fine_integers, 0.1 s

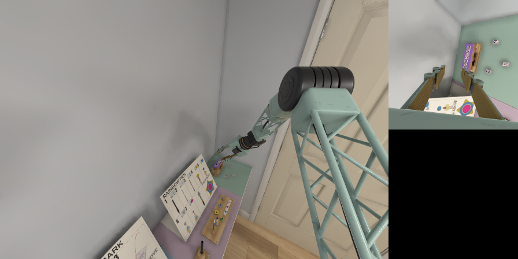R 873 533 207, 10 65 -75, 4 -76 -65, 57. Base. Camera 57 259 863, 75 49 -45, 54 -84 0
87303,53338,20682,-24290,-115,-1367,5684,0,0,0

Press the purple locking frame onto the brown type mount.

87206,53352,20673,-24244,-128,-1260,5684,2,3,1
